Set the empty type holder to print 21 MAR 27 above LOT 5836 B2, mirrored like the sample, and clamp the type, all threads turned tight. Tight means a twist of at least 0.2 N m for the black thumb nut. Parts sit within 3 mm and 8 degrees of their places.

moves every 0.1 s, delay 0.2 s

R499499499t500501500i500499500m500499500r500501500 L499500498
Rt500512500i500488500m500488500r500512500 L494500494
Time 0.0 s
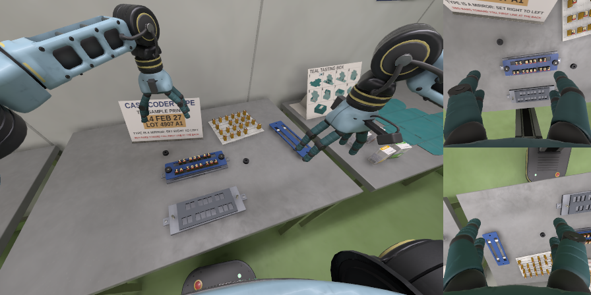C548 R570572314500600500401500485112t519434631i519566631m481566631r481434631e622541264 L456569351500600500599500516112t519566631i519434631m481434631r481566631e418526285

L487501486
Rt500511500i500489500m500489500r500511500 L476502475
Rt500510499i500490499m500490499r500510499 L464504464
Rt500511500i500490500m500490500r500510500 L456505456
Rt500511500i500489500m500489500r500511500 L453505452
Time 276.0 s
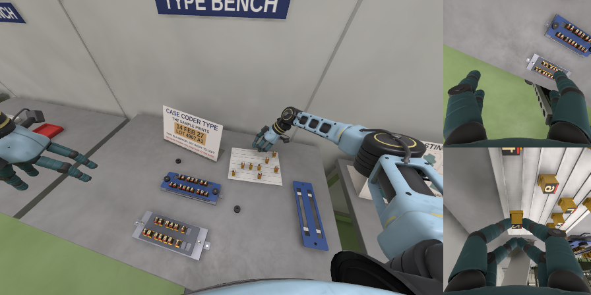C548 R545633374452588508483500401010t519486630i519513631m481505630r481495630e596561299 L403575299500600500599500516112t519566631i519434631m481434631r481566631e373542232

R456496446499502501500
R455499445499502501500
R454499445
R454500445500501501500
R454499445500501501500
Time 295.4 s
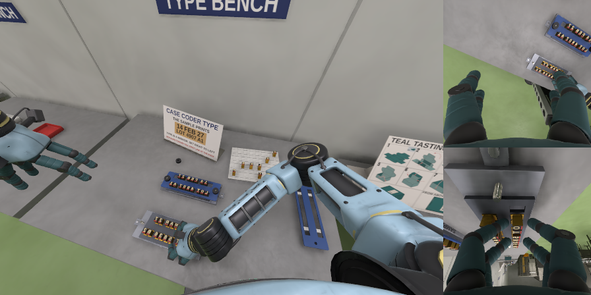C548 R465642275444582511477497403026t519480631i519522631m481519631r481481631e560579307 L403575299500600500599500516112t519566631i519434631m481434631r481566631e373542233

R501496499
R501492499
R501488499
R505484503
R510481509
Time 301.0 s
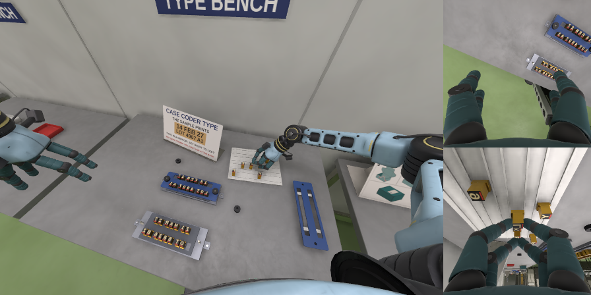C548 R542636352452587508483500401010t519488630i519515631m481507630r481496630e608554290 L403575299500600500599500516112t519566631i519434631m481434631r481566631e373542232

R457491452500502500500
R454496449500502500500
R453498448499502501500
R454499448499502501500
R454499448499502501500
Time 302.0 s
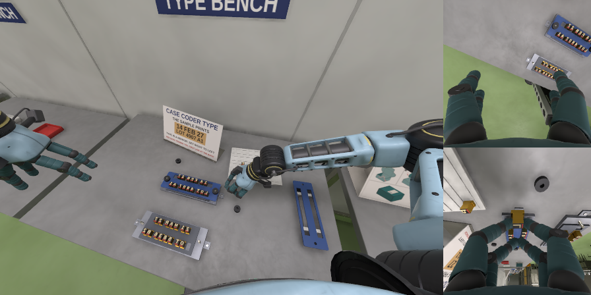C548 R506630314453588511477500403010t519488630i519515631m481507630r481496630e600551298 L403575299500600500599500516112t519566631i519434631m481434631r481566631e373542232

R453499448499503501500e450520526
R453499448
R454499449499502501500
R455499449500502501500e434525513
R458502452500503501500e436524508
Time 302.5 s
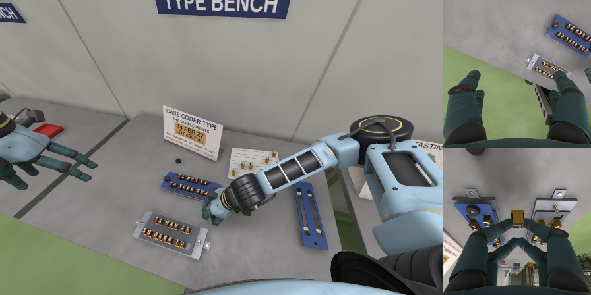C548 R486630293454588512474500404010t519488630i519515631m481507630r481496630e578560309 L403575299500600500599500516112t519566631i519434631m481434631r481566631e373542232

R463505457
R473509467
R483512478
R492510488
hold
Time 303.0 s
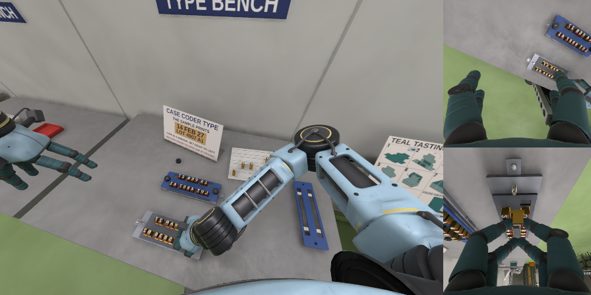C548 R470632276454588514471500404010t519488630i519515631m481507630r481496630e557570310 L403575299500600500599500516112t519566631i519434631m481434631r481566631e374542232

hold
hold
hold
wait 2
R502500500500501500500
hold
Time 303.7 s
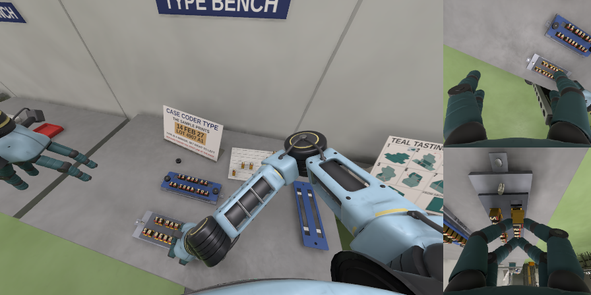C548 R468634274453587514471499404010t519488630i519515631m481507630r481496630e555571310 L403575299500600500599500516112t519566631i519434631m481434631r481566631e373542232

R502500500
hold
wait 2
R502504500498498500500
R502509501496497500500
R502513501496497500500
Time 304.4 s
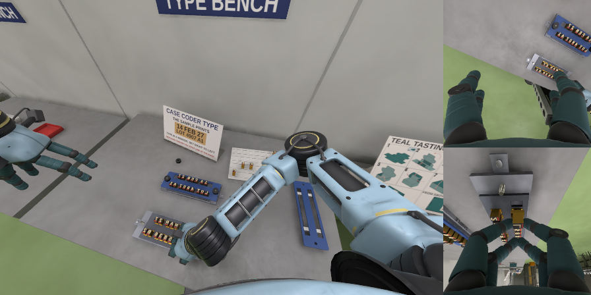C548 R468634274454587514470499405010t519488630i519515631m481507630r481496630e555571310 L403575299500600500599500516112t519566631i519434631m481434631r481566631e373542232

R501514500
R501512500e500503499
R501510499
R501507499
R501506499
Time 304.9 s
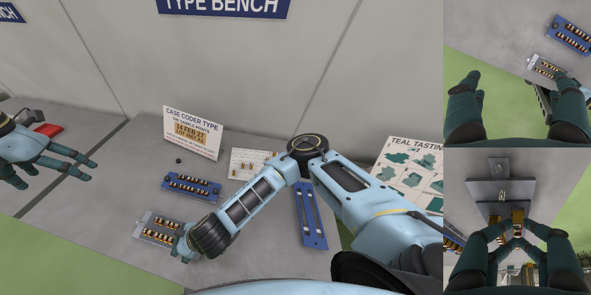C548 R468640274453588509473495404010t519488630i519515631m481507630r481496630e557573309 L403575299500600500599500516112t519566631i519434631m481434631r481566631e373542232

R502504499
hold
hold
hold
Rt500510496i500484493m500485492r500515492
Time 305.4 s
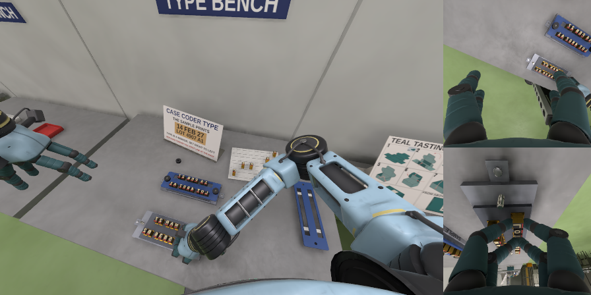C548 R469642274453588509473495404010t519488630i519515631m481507630r481496630e557574309 L403575299500600500599500516112t519566631i519434631m481434631r481566631e373542232

Rt500503499i500494498m500495498r500505498
Rt500499500i500501500m500501500r500499500
Rt500497500i500503500m500503500r500497500
Rt500495500i500505500m500505500r500495500
Rt500482500i500517500m500519500r500478500
Rt500478501i500522500m500526501r500471501
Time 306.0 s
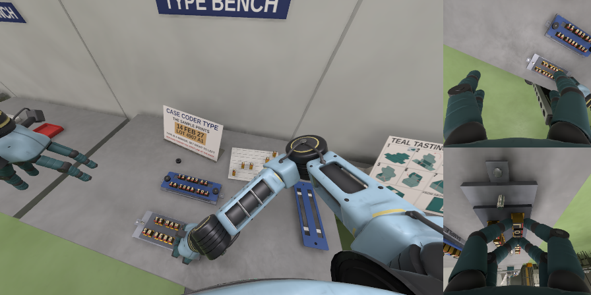C548 R469642274453588509473495404015t519486630i519517631m481509631r481494631e557574309 L403575299500600500599500516112t519566631i519434631m481434631r481566631e373542232

Rt500483500i500515500r500475500
Rm500514500
Rt500498500
Rr500496500
R501500500r500496500
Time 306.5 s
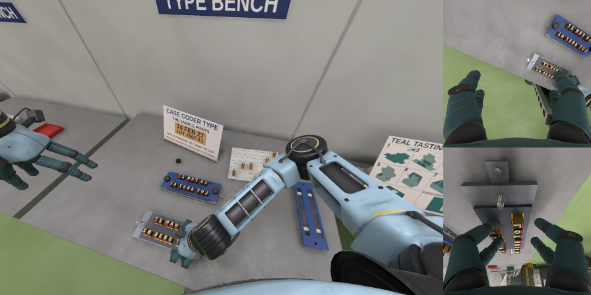C548 R469642274453588509473495404055t519464631i519536631m481534631r481467631e557574309 L403575299500600500599500516112t519566631i519434631m481434631r481566631e373542232

Rr500495500
R501499500
R501498500r500494500
R501497500
R501495500
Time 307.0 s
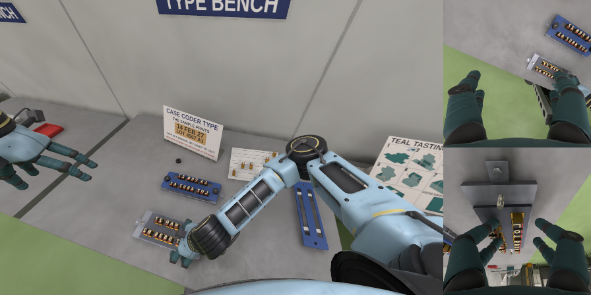C548 R469642275453588509473496404055t519464631i519536631m481536631r481466631e557574309 L403575299500600500599500516112t519566631i519434631m481434631r481566631e373542233

R501489499r500496501
R500482499r500499501
R496473502500500496500r500502500e491480506
R490466506499500492500e480472506
R483467512498500486500
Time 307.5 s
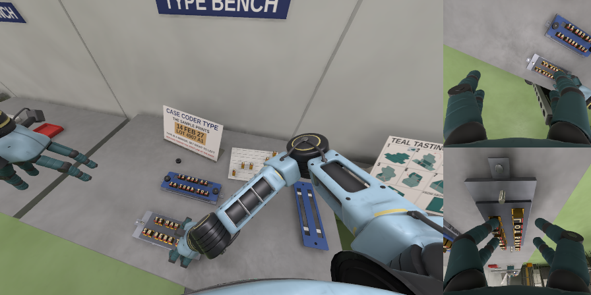C548 R469638275453588509473496404055t519464631i519536631m481536631r481461631e557572309 L403575299500600500599500516112t519566631i519434631m481434631r481566631e373542232

R478473515497500482500r500502500
R477480515497499481500r500501500
R479486513498499482500
R484491510498499486500
R489494507499500490500
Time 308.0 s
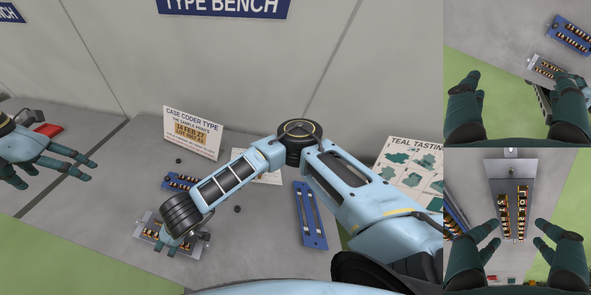C548 R461626280474596506473498404055t519464631i519536631m481536631r481464631e542560310 L403575299500600500599500516112t519566631i519434631m481434631r481566631e373542232

R494497504499500494500
hold
hold
hold
hold
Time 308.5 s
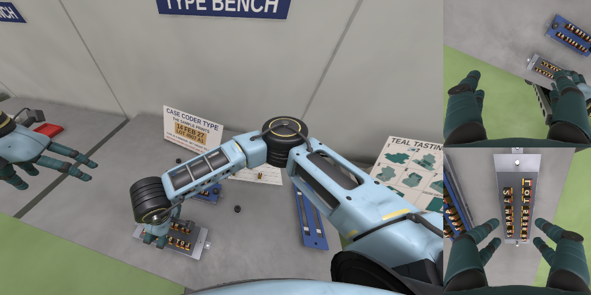C548 R457625283486599504473500404055t519464631i519536631m481536631r481464631e536559309 L403575299500600500599500516112t519566631i519434631m481434631r481566631e373542232

R511501504500504500500t500488500i500512500m500512500r500489500
R523502509500508500500t500482500i500518500m500518500r500482500
R539504517500513499500
R551506522500517499500
R559507526499520498500
R563507526499522498500
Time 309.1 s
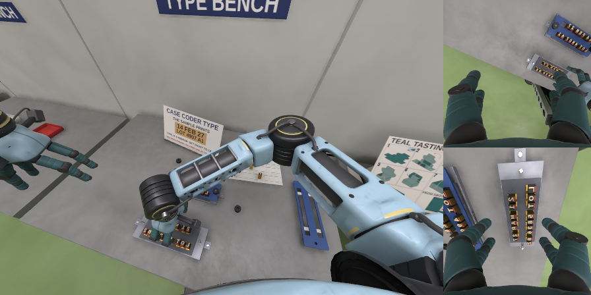C548 R463625286486599505466500406084t519449631i519550631m481550632r481450631e542559310 L403575299500600500599500516112t519566631i519434631m481434631r481566631e374542232

R565507525499522497500
R565507523499522497500e562496496
R566507521498522497500e563494491
R567506519498523498500
R568505516498523498500
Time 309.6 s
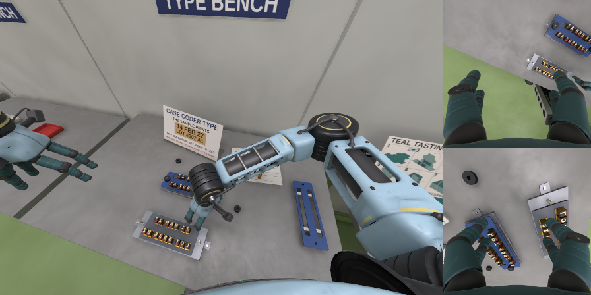C548 R491629298491599507437500423091t519446631i519554631m481554631r481446631e572558311 L403575299500600500599500516112t519566631i519434631m481434631r481566631e373542232

R569505513498523498500
R569505510498522498500
R570505507498523498500e559495460
R570504504498523498500e558494453
R570503502498523498500e553495447
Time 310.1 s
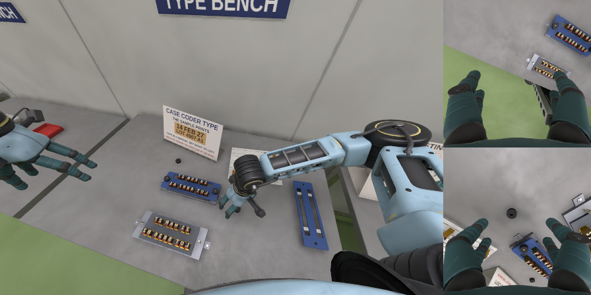C548 R520631304495600506415499447091t519446631i519554631m481554631r481446631e599557298 L403575299500600500599500516112t519566631i519434631m481434631r481566631e373542232

R570503498498522498500e549495441
R570503495498522498500
R570502492498522498500
R570501490497522498500
R569501488497522499500
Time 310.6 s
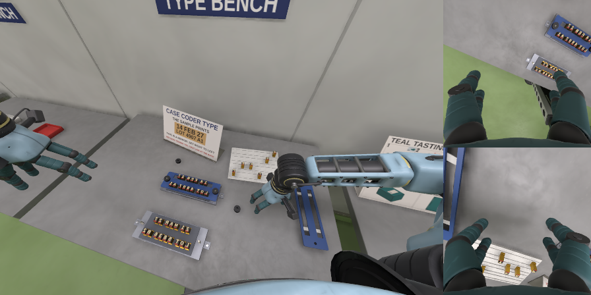C548 R549632303498600504403499477091t519446631i519554631m481554631r481446631e620555272 L403575299500600500599500516112t519566631i519434631m481434631r481566631e373542232

R568501486498522499500
R564504486498520499500
R557507487498518499500
R543511490498513499500e499498466
R528514494499509499500e499501482
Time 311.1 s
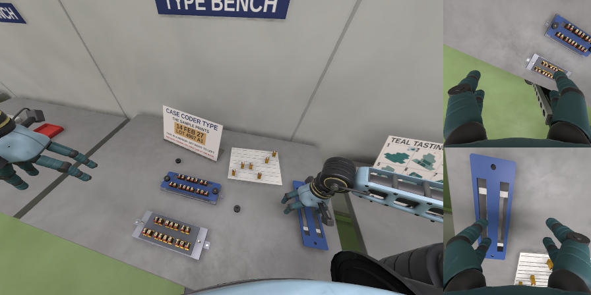C548 R576633299499600501400499508091t519446631i519554631m481554631r481446631e626553243 L403575299500600500599500516112t519566631i519434631m481434631r481566631e373542233

R514511497
hold
R502501498
hold
hold
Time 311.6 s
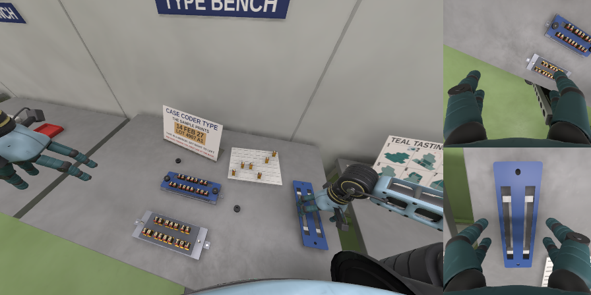C548 R586637296500600500402500518091t519446631i519554631m481554631r481446631e625553238 L403574299500600500599500516112t519566631i519434631m481434631r481566631e373542233

hold
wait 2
R499500499
hold
R499500499
hold
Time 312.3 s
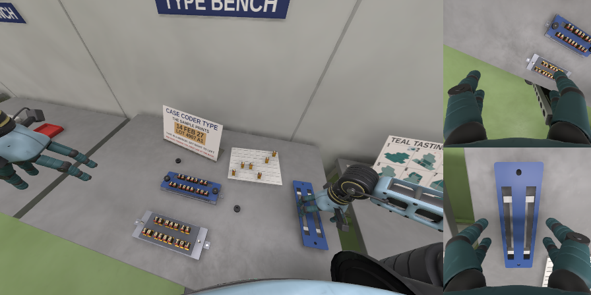C548 R586637296500600500402500518091t519446631i519554631m481554631r481446631e626553238 L403574299500600500599500516112t519566631i519434631m481434631r481566631e373542233

hold
R499505503
R499511507
R499515506
R500516503
R500517500
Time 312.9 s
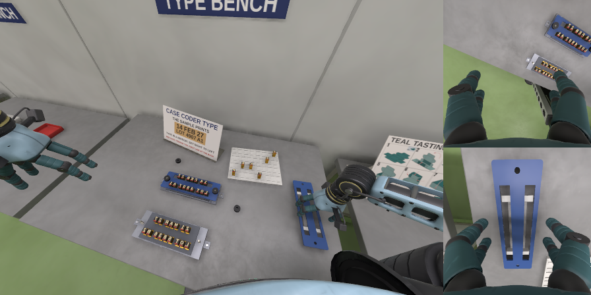C548 R586640298500600500402500518091t519446631i519554631m481554631r481446631e626553242 L403574299500600500599500516112t519566631i519434631m481434631r481566631e373542233

R500516499
R500513499
R500509499
hold
hold
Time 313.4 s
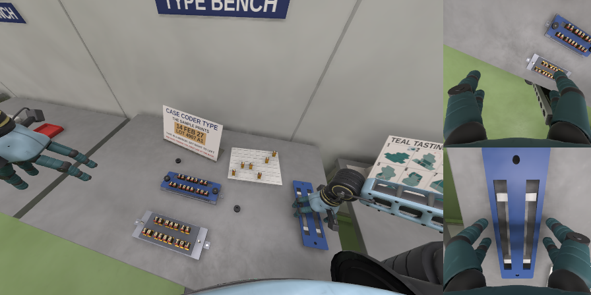C548 R585646298500600500402500518091t519446631i519554631m481554631r481446631e626554246 L403574299500600500599500516112t519566631i519434631m481434631r481566631e373542233

hold
R500500499
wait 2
Rt500510500i500490500m500490500r500511500
Rt500508501i500489501m500489501r500511501
Rt500504500i500496500m500497500r500504500
Rm500497500r500504500
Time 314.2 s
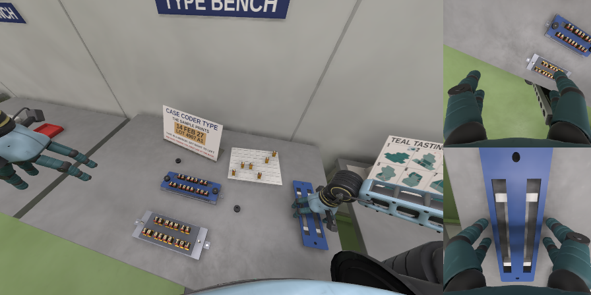C548 R585647298500600500402500518088t519448631i519552631m481552631r481447631e626554246 L403574299500600500599500516112t519566631i519434631m481434631r481566631e373542233

Rt500511500i500484500m500485500r500516500
Rt500524498i500465495m500466495r500535495
Rt500533494i500452488m500452488r500548488
Rt500529495i500455489m500456489r500544489
R500494499t500524497i500461493m500462493r500538493
R500483499t500520498i500467495m500468495r500532495
R497473499500499500500t500516499i500472497m500473497r500527497
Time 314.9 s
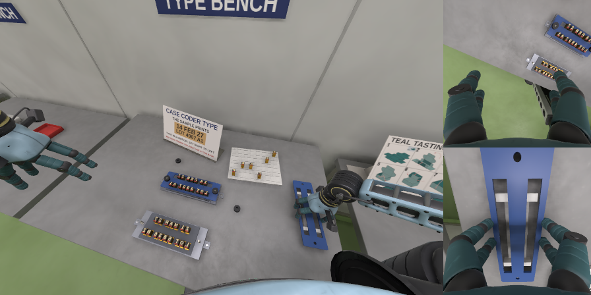C548 R585647298500600500402500518073t519456631i519545631m481545632r481456631e626554246 L403574299500600500599500516112t519566631i519434631m481434631r481566631e373542233

R490468499500497500500t500514500i500475498m500476498r500524498
R476471500500493500500t500513499i500477498m500478498r500521498
R459478501500487500500t500513500i500479499m500479499r500520499
R444487503500482500500
R435494503500479500500
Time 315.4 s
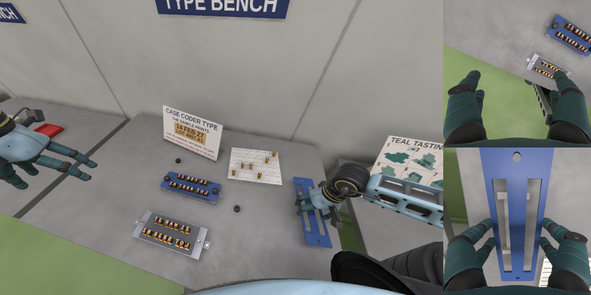C548 R581637299500600500401500514074t519455631i519546631m481545632r481455631e626553245 L403574299500600500599500516112t519566631i519434631m481434631r481566631e373542233

R432497502500478500500i500478498m500478498r500522498
R431499500500478500500t500514500i500477498m500477498r500523498e475505576
R430499497500478501500e465504576
R430499496500477501500e455502575
R430499495500477501500
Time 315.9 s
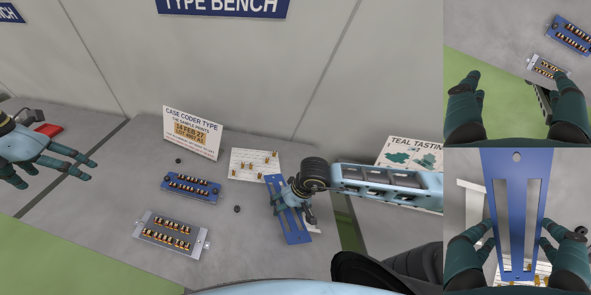C548 R553635300501600500401501483074t519455631i519545631m481545632r481455631e618556275 L403575299500600500599500516112t519566631i519434631m481434631r481566631e373542232

R431499494500477501500
R431499492500478501500
R431499491500477501500t500515500i500476498m500476498r500524498
R431499489500477501500e430506539
R431499487500477501500e427506531
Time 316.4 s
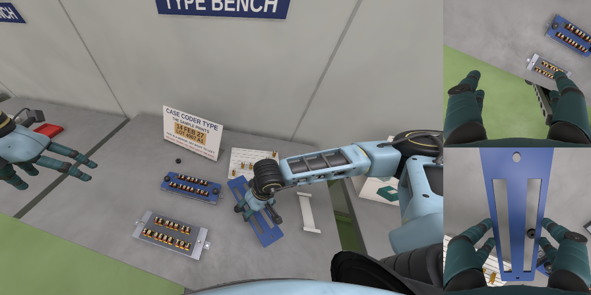C548 R524635299501600500412501452074t519455631i519545631m481545632r481455631e594559301 L403575299500600500599500516112t519566631i519434631m481434631r481566631e373542232

R431499486500477501500i500475498m500475498r500525498e427506523
R432499485500478502500t500516499i500474497e429506515
R432499483500478502500m500474497r500526497
R433500481500477502500
R434499480500477501500
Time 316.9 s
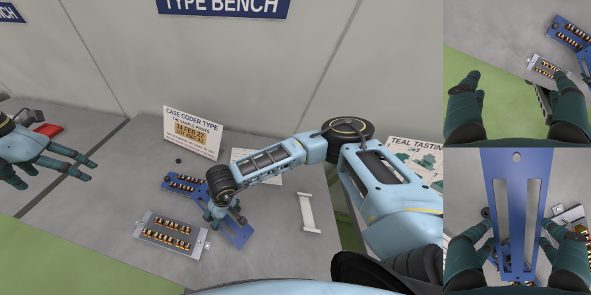C548 R495635294501600500433500426074t519455631i519545631m481545632r481455632e564561311 L403575299500600500599500516112t519566631i519434631m481434631r481566631e373542232

R434500479500477501500
R438501480501479501500i500475498m500476498r500524498
R444504481501481502500
R456509485500485502500
R471513490500489502500
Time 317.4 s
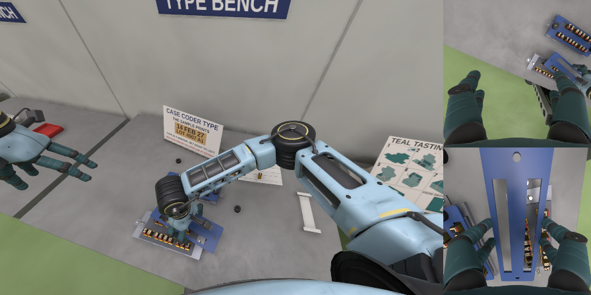C548 R467635286501600500461500408074t519455631i519545631m481545632r481455631e536564308 L403575299500600500599500516112t519566631i519434631m481434631r481566631e373542232

R485513496t500515499i500476498
R495509499
hold
hold
Rt500514500i500477498m500478498r500523498
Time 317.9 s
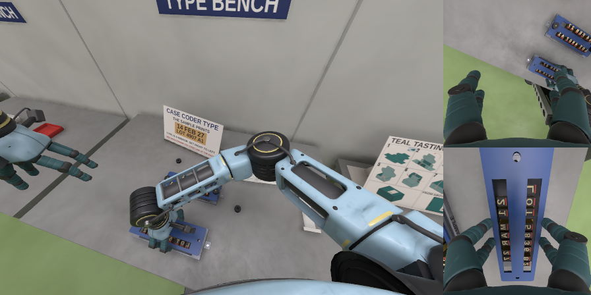C548 R457640283500600500472500404074t519455631i519545631m481545632r481455631e529567304 L403575299500600500599500516112t519566631i519434631m481434631r481566631e374542232

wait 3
R502499499
R503499499t500515500i500476498m500476498
hold
hold
Ri500475498r500524498
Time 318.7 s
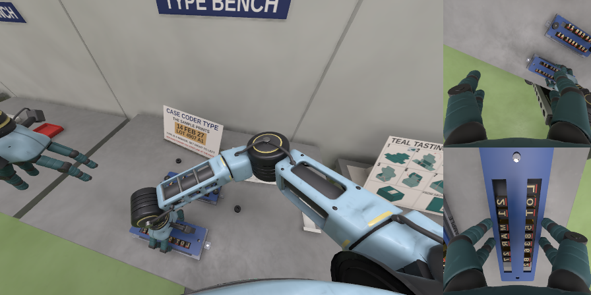C548 R457640283500600500472500404074t519455631i519545631m481545632r481455631e529567304 L403575299500600500599500516112t519566631i519434631m481434631r481566631e373542232

Rt500516499m500475497r500525497
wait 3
R501500500m500476498r500524498
R501501500
R501503499t500514499i500477498m500477498r500523498
R501504499
R501505499
Rt500514500m500478499r500522499
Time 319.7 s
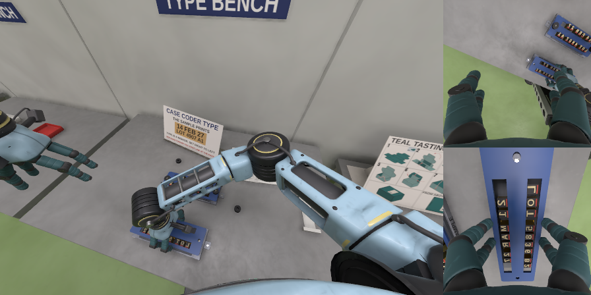C548 R458641283500600500472500404074t519455631i519545631m481545631r481455631e529567304 L403575299500600500599500516112t519566631i519434631m481434631r481566631e373542232

Rt500513500i500478499m500479499r500521499
Ri500479499m500480499r500520499
Rm500479499r500521499
R501499499t500514500i500478498m500478498r500522498
hold
R501500499500499500500
R501502499
R501505499
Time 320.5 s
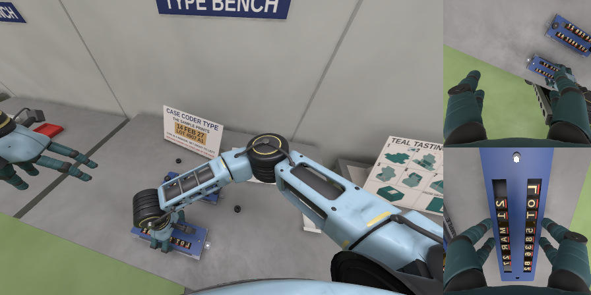C548 R457642283500600500472500404074t519455631i519545631m481545631r481455631e529568304 L403575299500600500599500516112t519566631i519434631m481434631r481566631e373542232

R501507499
R501507499
R501507499
hold
R502502499
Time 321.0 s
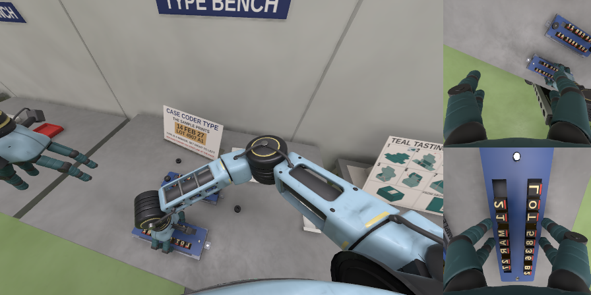C548 R457645283500600500473500404074t519455631i519545631m481545631r481455631e529569303 L403575299500600500599500516112t519566631i519434631m481434631r481566631e373542232

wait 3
R501500499t500511500i500483499m500483499r500517499
Rt500504500i500494500m500494500r500506500
Rt500499500i500501500m500501500r500499500
R501499499t500497500i500503500m500503500r500497500
Rt500495500i500505500m500505500r500495500
Rt500494500i500505500m500505500r500494500
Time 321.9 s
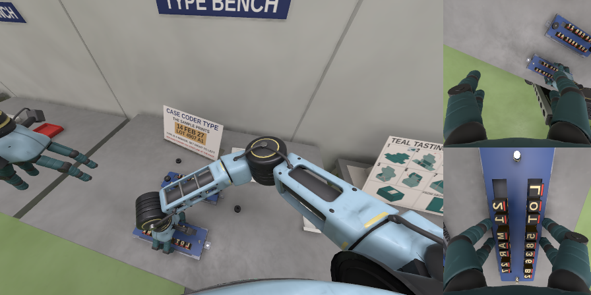C548 R458646283500600500473500404077t519454631i519547631m481547631r481453631e528570303 L403575299500600500599500516112t519566631i519434631m481434631r481566631e373542232

Rt500496500i500503500m500503500r500496500
Rr500498500
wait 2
R501499499
R501496499
R501491499
R501485499
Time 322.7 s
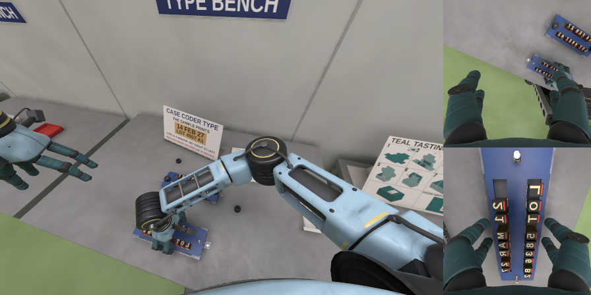C548 R457646283500600500473500404087t519448631i519551631m481551631r481448631e529570303 L403575299500600500599500516112t519566631i519434631m481434631r481566631e373542232

R501481499
R501480500
R501483499
R502489499
hold
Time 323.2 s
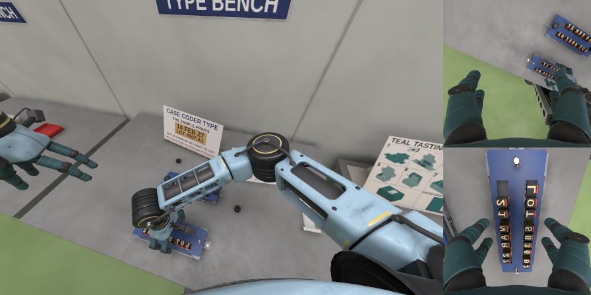C548 R457639283500600500473500404087t519448631i519551631m481551631r481448631e529566305 L403575299500600500599500516112t519566631i519434631m481434631r481566631e373542232

hold
hold
hold
R510494504500502501500m500501500
R520488509500505501500
R535480516500510500500
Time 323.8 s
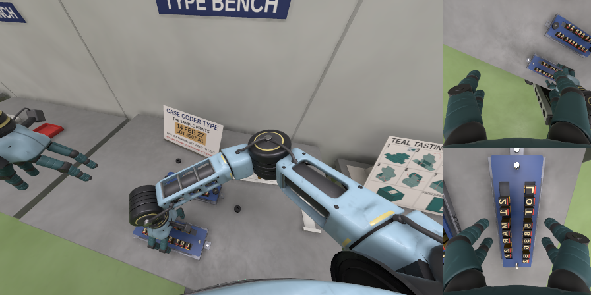C548 R458637283500600500473500404087t519448631i519551631m481551631r481448631e530566305 L403575299500600500599500516112t519566631i519434631m481434631r481566631e373542232

R546474522500513500500
R554470525500514499500
R556468526500515499500
R557468526500515499500
R557468527500515499500e562478503
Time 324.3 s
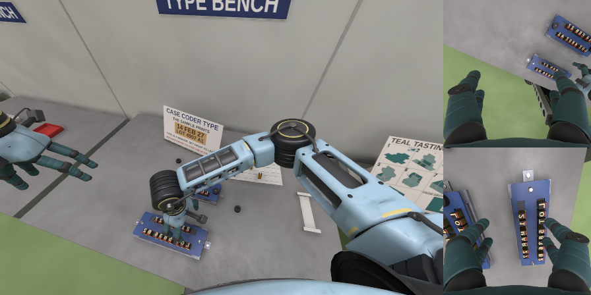C548 R474628291499600500458499409087t519448631i519551631m481552631r481448631e550559312 L403575299500600500599500516112t519566631i519434631m481434631r481566631e373542232

R558468526500515499500
R558468526500516499500
R558468526500516499500
R558468527500516499500
R558468526499515499500
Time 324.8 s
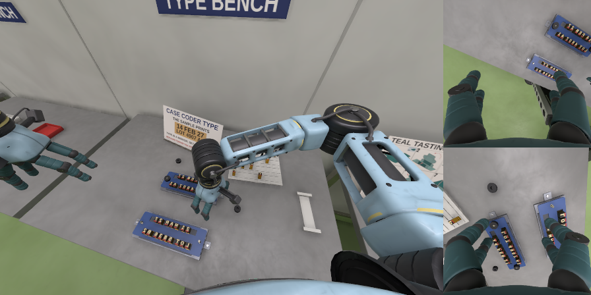C548 R497614302499600501439500421087t519448631i519551631m481552631r481448631e577551310 L403575299500600500599500516112t519566631i519434631m481434631r481566631e373542232

R558468526499515499500
R558468526499515499500
R558468526500515499500
R558468526500516499500
R558469526500516499500
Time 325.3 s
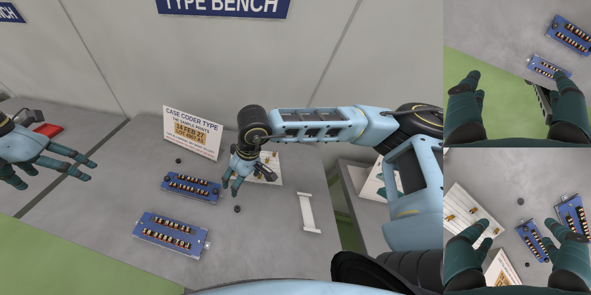C548 R521601313499600500423499436087t519448631i519551631m481552631r481448631e599547298 L403575299500600500599500516112t519566631i519434631m481434631r481566631e373542232

R558468526500516499500
R558469525500515499500e525494471
R558468526500515499500e520492474
R557469525500515499500e516495478
R554470524500514499500
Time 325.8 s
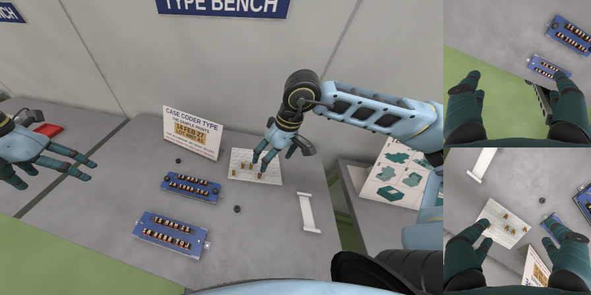C548 R545588324499600500411499455087t519448631i519551631m481552631r481448631e612544285 L403575299500600500599500516112t519566631i519434631m481434631r481566631e373542232

R549473521500513499500
R539478517500511499500
R529484512500508499500
R517490507
R508495502500502499500
